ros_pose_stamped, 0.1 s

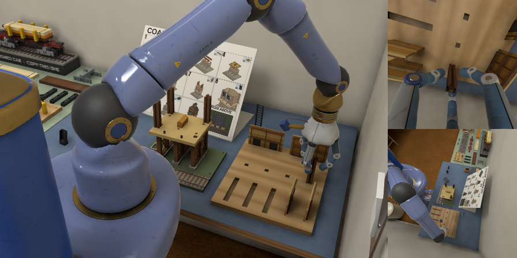R 485 -327 62, 0 0 -100, 97 -25 0, 34, tips 0 -25 146, 22 12 147, -22 12 147. Base. Camera -407 -372 733, 76 33 -56, 41 -91 1
pose: {position: {x: 0.4849, y: -0.3273, z: 0.0616}, orientation: {x: -0.792, y: -0.611, z: -0.002, w: 0.000}}
gripper: {position: 0.0337}
thumb: {thumb_x: 0.0000, thumb_y: -0.0246, thumb_z: 0.1463}
index: {index_x: 0.0217, index_y: 0.0125, index_z: 0.1467}
middle: {middle_x: -0.0216, middle_y: 0.0124, middle_z: 0.1468}
base: {forward: 0.0000, left: 0.0000, turn_left: 0.000}

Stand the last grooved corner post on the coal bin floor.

pose: {position: {x: 0.4846, y: -0.3274, z: 0.0555}, orientation: {x: -0.792, y: -0.610, z: -0.003, w: -0.002}}
gripper: {position: 0.0335}
index: {index_x: 0.0218, index_y: 0.0125, index_z: 0.1467}
middle: {middle_x: -0.0218, middle_y: 0.0123, middle_z: 0.1468}
